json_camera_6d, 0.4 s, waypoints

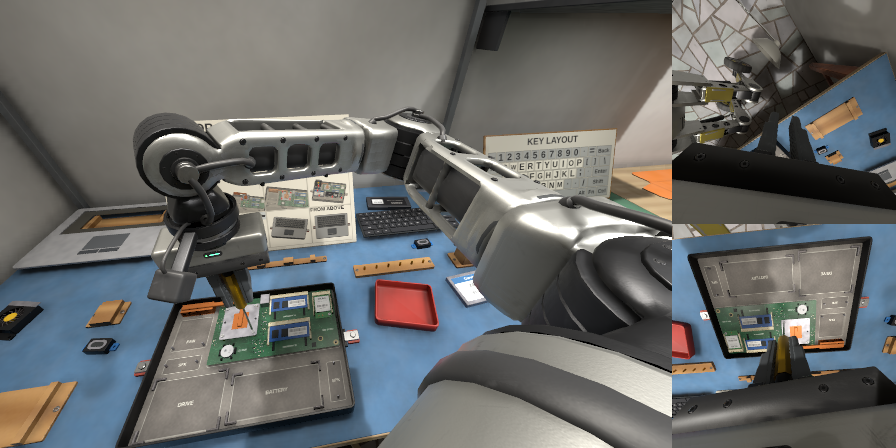R -140 101 349, 0 78 63, -96 18 -23, 16. L -381 223 85, 0 77 63, -75 -42 51, 16. Base. Head -39 39. Camera 423, 0 -78 -63
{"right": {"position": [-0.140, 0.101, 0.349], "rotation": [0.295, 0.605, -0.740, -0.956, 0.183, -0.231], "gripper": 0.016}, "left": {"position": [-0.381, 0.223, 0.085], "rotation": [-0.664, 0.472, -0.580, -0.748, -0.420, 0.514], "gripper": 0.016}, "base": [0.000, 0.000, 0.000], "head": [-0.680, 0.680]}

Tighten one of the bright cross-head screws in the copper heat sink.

{"right": {"position": [-0.140, 0.101, 0.349], "rotation": [0.949, 0.197, -0.246, -0.315, 0.597, -0.738], "gripper": 0.000}, "left": {"position": [-0.381, 0.223, 0.085], "rotation": [-0.664, 0.472, -0.580, -0.748, -0.420, 0.514], "gripper": 0.016}, "base": [0.000, 0.000, 0.000], "head": [-0.677, 0.680]}
